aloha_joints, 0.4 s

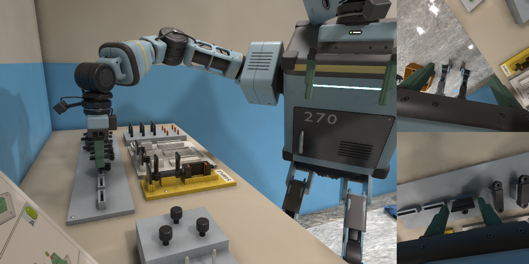R joints -25 125 33 72 116 -70 42, 559 -535 54, 2 -2 -100, -63 -77 1, 59. L joints 147 12 -86 94 115 -98 84, 432 -4 249, 0 0 -100, 0 -100 0, 110. Torso joints 341. Base. Camera 969 -13 300, -84 -47 -27, -49 87 2
[2.563, 0.217, -1.496, 1.638, 2.016, -1.703, 1.468, 1.00, -0.443, 2.179, 0.583, 1.250, 2.027, -1.216, 0.738, 0.54, 0.341, 0.000, 0.000, 0.000]

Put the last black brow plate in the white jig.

[2.564, 0.217, -1.496, 1.638, 2.016, -1.703, 1.468, 1.00, -0.456, 2.178, 0.583, 1.251, 2.025, -1.203, 0.739, 0.54, 0.341, 0.000, 0.000, 0.000]
